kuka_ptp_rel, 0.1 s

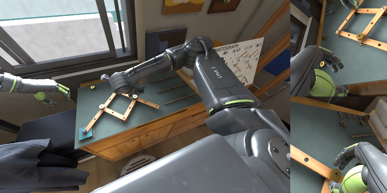R joints 98 22 -106 112 66 -102 137, 451 -103 58, 0 0 -100, 67 -74 0, 32, tips 15 23 124, 24 71 125, 7 70 125, -10 40 66, -22 40 59. L joints 93 62 -88 95 115 -65 -41, 488 244 133, 0 0 -100, -34 94 0, 36, tips 14 -22 124, 23 -73 126, 6 -72 125, -10 -40 66, -21 -39 60. Torso joints 356. Base. Head -21 51. Camera 94 -26 499, 58 -23 -78, -36 -93 0

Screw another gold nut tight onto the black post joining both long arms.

R: PTP_REL {A1 1.43, A2 0.02, A3 0.20, A4 -0.33, A5 0.98, A6 0.37, A7 -1.45}
R: GRIP(34.3)
R: SET_thumb({thumb_x -0.1, thumb_y -1.1, thumb_z 0.0})
R: SET_middle({middle_x 0.0, middle_y 1.0, middle_z 0.0})
